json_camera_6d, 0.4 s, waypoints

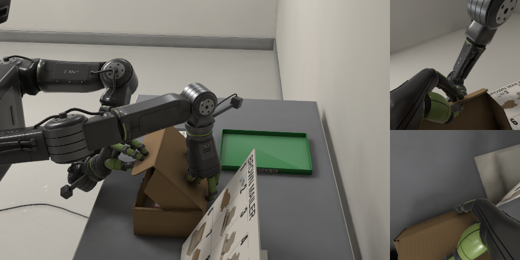R 9 105 1470, -28 43 86, 41 86 -29, 96, tips 15 -11 123, 23 104 125, 10 111 124, -10 40 66, -22 39 60. L -127 68 1422, 89 17 -42, 4 89 45, 4, tips 16 -38 124, 25 -54 126, 7 -59 127, -10 -43 56, -22 -42 51. Base. Camera 1723, 1 -89 -46
{"right": {"position": [0.009, 0.105, 1.470], "rotation": [0.865, -0.271, 0.423, 0.414, 0.861, -0.295], "gripper": 0.096, "thumb": [0.015, -0.011, 0.123], "index": [0.023, 0.104, 0.125], "middle": [0.010, 0.111, 0.124], "ring": [-0.010, 0.040, 0.066], "little": [-0.022, 0.039, 0.060]}, "left": {"position": [-0.127, 0.068, 1.422], "rotation": [-0.454, 0.420, -0.786, 0.041, 0.891, 0.453], "gripper": 0.004, "thumb": [0.016, -0.038, 0.124], "index": [0.025, -0.054, 0.126], "middle": [0.007, -0.059, 0.127], "ring": [-0.010, -0.043, 0.056], "little": [-0.022, -0.042, 0.051]}, "base": [0.000, 0.000, 0.000]}

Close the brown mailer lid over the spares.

{"right": {"position": [0.004, 0.106, 1.472], "rotation": [0.874, -0.240, 0.422, 0.383, 0.875, -0.295], "gripper": 0.083, "thumb": [0.015, -0.011, 0.124], "index": [0.024, 0.104, 0.125], "middle": [0.000, 0.087, 0.126], "ring": [-0.010, 0.040, 0.066], "little": [-0.021, 0.039, 0.059]}, "left": {"position": [-0.120, 0.072, 1.425], "rotation": [-0.447, 0.423, -0.788, 0.023, 0.886, 0.463], "gripper": 0.018, "thumb": [0.017, -0.029, 0.124], "index": [0.025, -0.067, 0.126], "middle": [0.006, -0.063, 0.125], "ring": [-0.010, -0.041, 0.060], "little": [-0.022, -0.041, 0.054]}, "base": [0.000, 0.000, 0.000]}
